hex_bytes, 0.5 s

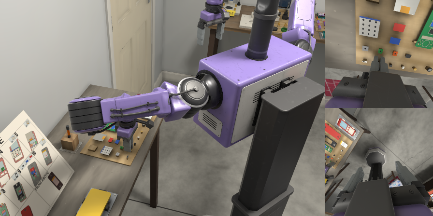R 214 605 1278, 0 100 0, 82 0 57, 94. L -113 933 961, 0 100 0, 30 0 95, 7. Base. Camera 962, 2 61 80, 100 -3 0

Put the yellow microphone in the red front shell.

800800800800800800000843B49570800800800EFA800800800
